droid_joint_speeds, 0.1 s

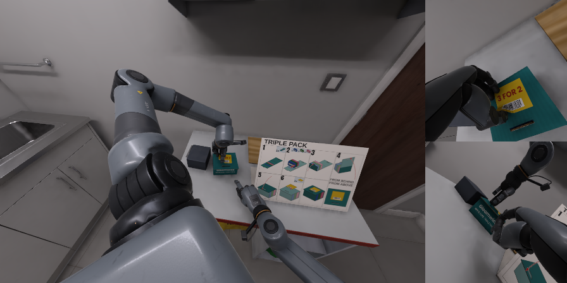R joints 53 17 -98 84 -49 -20 103, 385 255 50, 27 45 -85, 20 84 51, 0, tips 36 77 95, 29 110 120, 6 40 65, -13 37 59. L joints 36 103 -65 109 -118 61 -80, 408 468 92, -11 -13 -99, -38 -91 16, 35, tips 18 -20 123, 26 -73 120, 6 -69 123, -13 -41 65. Torso joints 752. Base. Head 57 43. Camera 95 69 672, 40 61 -68, 84 -55 0

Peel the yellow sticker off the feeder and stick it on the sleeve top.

[0.01, -0.02, 0.00, -0.03, 0.01, 0.01, 0.00, 1.00, 0.000, 0.000, 0.000, 0.000, 0.000, 0.000, 0.000, 0.000, 0.000, 0.000, 0.000, 0.000, 0.00, -0.01, 0.00, -0.03, 0.01, -0.01, -0.02, 0.60, -0.014, -0.021, 0.010, -0.007, 0.068, 0.021, 0.000, 0.016, 0.004, 0.000, 0.000, 0.000, 0.000, 0.000, 0.000, 0.00, 0.00, 0.00]
